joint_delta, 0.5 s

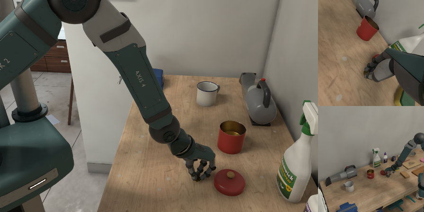R joints -67 44 114 -15 0, 256 507 822, 0 0 -100, 39 92 0, 5, tips 14 35 125, 24 51 126, 7 58 126. Torso joints 642. Camera 633 34 1434, -65 55 -53, 64 77 1

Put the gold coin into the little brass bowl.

R499465511524500495t502511496i499496499m500495498
